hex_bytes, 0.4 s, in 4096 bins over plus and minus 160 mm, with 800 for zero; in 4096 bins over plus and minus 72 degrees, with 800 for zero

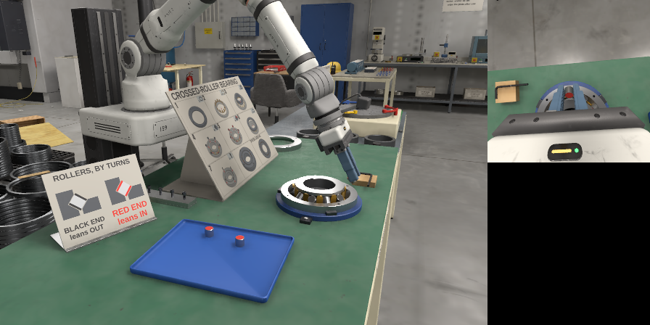R 252 303 827, 42 89 -19, -41 0 -91, 17. Base. Camera 389, 0 31 95, 100 1 0

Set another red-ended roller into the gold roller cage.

75D8008EE800800800E17800800800
